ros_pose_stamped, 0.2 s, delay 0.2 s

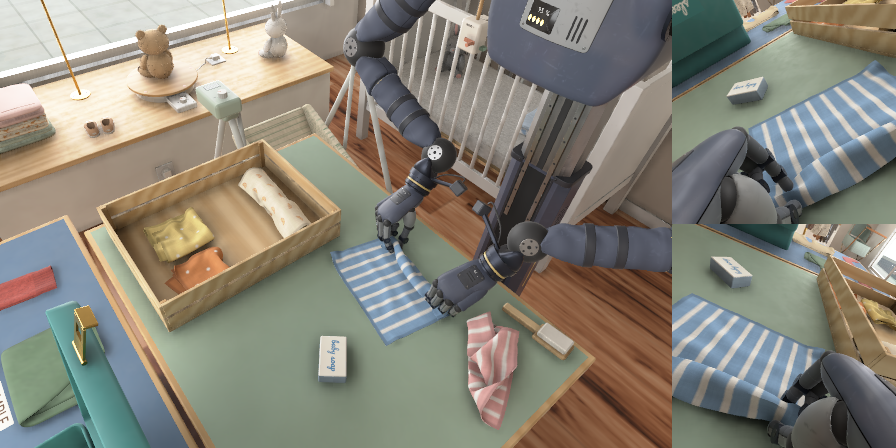R 307 -93 815, 12 22 -97, 96 -29 5, 0, tips 15 36 124, 16 55 125, 6 44 69, -10 41 61, -22 40 55. L 341 60 815, 0 -25 -97, -98 20 -6, 3, tips 15 -32 123, 16 -57 124, 7 -44 68, -10 -41 60, -21 -40 54. Base. Camera 872 328 1604, -46 -51 -72, -76 65 3
right_pose: {position: {x: 0.3074, y: -0.0930, z: 0.8152}, orientation: {x: -0.795, y: -0.593, z: -0.114, w: 0.052}}
right_gripper: {position: 0.0000}
right_thumb: {thumb_x: 0.0151, thumb_y: 0.0360, thumb_z: 0.1237}
right_index: {index_x: 0.0162, index_y: 0.0554, index_z: 0.1246}
right_middle: {middle_x: 0.0065, middle_y: 0.0435, middle_z: 0.0687}
right_ring: {ring_x: -0.0096, ring_y: 0.0407, ring_z: 0.0610}
right_little: {little_x: -0.0216, little_y: 0.0403, little_z: 0.0550}
left_pose: {position: {x: 0.3413, y: 0.0603, z: 0.8150}, orientation: {x: 0.625, y: -0.770, z: 0.100, w: 0.078}}
left_gripper: {position: 0.0034}
left_thumb: {thumb_x: 0.0154, thumb_y: -0.0319, thumb_z: 0.1231}
left_index: {index_x: 0.0162, index_y: -0.0566, index_z: 0.1241}
left_middle: {middle_x: 0.0068, middle_y: -0.0441, middle_z: 0.0683}
left_ring: {ring_x: -0.0096, ring_y: -0.0415, ring_z: 0.0602}
left_little: {little_x: -0.0213, little_y: -0.0403, little_z: 0.0543}
base: {forward: 0.0000, left: 0.0000, turn_left: 0.000}

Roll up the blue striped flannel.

right_pose: {position: {x: 0.3079, y: -0.0936, z: 0.8178}, orientation: {x: -0.798, y: -0.591, z: -0.096, w: 0.076}}
right_thumb: {thumb_x: 0.0151, thumb_y: 0.0389, thumb_z: 0.1230}
right_index: {index_x: 0.0161, index_y: 0.0532, index_z: 0.1238}
right_middle: {middle_x: 0.0064, middle_y: 0.0435, middle_z: 0.0690}
right_ring: {ring_x: -0.0096, ring_y: 0.0407, ring_z: 0.0613}
right_little: {little_x: -0.0211, little_y: 0.0404, little_z: 0.0555}
left_pose: {position: {x: 0.3424, y: 0.0604, z: 0.8171}, orientation: {x: 0.625, y: -0.771, z: 0.075, w: 0.096}}
left_gripper: {position: 0.0029}
left_thumb: {thumb_x: 0.0153, thumb_y: -0.0322, thumb_z: 0.1231}
left_index: {index_x: 0.0161, index_y: -0.0562, index_z: 0.1239}
left_middle: {middle_x: 0.0068, middle_y: -0.0441, middle_z: 0.0685}
left_ring: {ring_x: -0.0105, ring_y: -0.0414, ring_z: 0.0596}
left_little: {little_x: -0.0209, little_y: -0.0403, little_z: 0.0543}
base: {forward: -0.0001, left: 0.0000, turn_left: 0.000}
